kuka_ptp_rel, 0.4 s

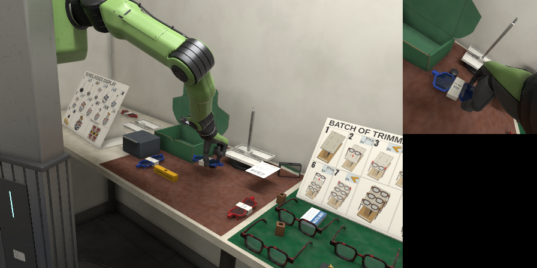R joints -49 68 104 -27 87, 295 -469 70, 3 3 -100, 92 -40 1, 30, tips 15 15 124, 15 77 125, 6 44 63, -10 42 56. Torso joints 831. Base. Camera -784 -794 578, 89 31 -34, 35 -93 7

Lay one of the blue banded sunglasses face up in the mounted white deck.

PTP_REL {A1 0.33, A2 -0.55, A3 -0.20, A4 0.06, A5 -0.61}
GRIP(15.3)
SET_torso({t1 39.6})
